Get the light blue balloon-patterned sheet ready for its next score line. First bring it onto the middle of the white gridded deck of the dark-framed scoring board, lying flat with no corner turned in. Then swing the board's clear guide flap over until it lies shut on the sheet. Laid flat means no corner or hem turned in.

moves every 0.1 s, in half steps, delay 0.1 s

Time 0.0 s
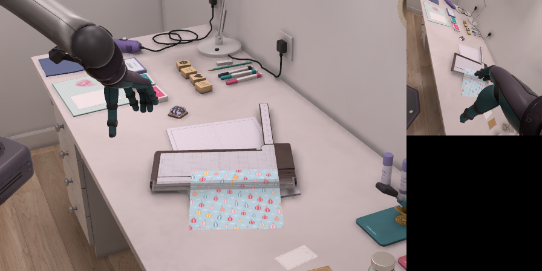C530 R455669560500600500537500593096t515488623i521606624m504606625r487607622l472604602e378575565

hold
Rm500498500
Ri498500500m500481499r500489501l500498501
Ri496500500m500456485r500458494l502476507
Ri495500500m502445462r502437467l506446496
Rm502460457r503450448l507440468
Ri498500500m502483470l505463455
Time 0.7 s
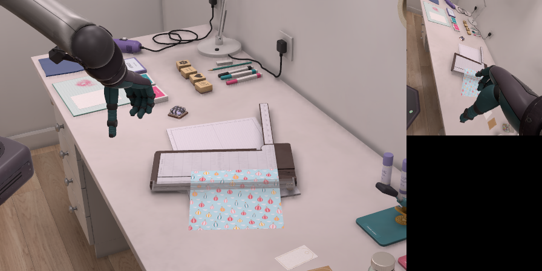C530 R455669560500600500537500593075t515488623i517605624m505552598r489549602l476561605e378575565

Rl501490465
Rm500499494l500500486
Rt500501500i500499500m500500495r500501495l500501494
R508506510t500512501i500489501
R520514522502502498500t500515501i500487501
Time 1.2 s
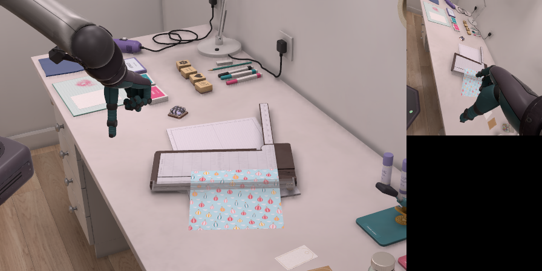C530 R455669560500600500537500593069t515489623i515604624m506543575r490540568l478539561e378575565

R541528544504504499500t500515501i500485501
R559540564507506497500t500513500i500486500
R573552579509508496500t500514500i500487500
R581560588511510496500t500507500i500495500
R583564591513510494500t501521497i501481497m500500498r500500498l500500498
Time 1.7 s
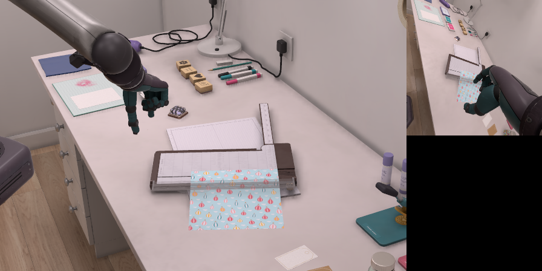C530 R465676571501600504540496591034t515513624i515580625m506543574r490540566l479539560e387577568

R583568591513510494500t500502500i500497500m500501500r500500499l501500500
R583570591514512492500t501511498i501488498m500500499l500500499
R583572591516512493500t499493501i499507501m500500501r500500501l500500501
R581574588516512493500
R579578588516512493500
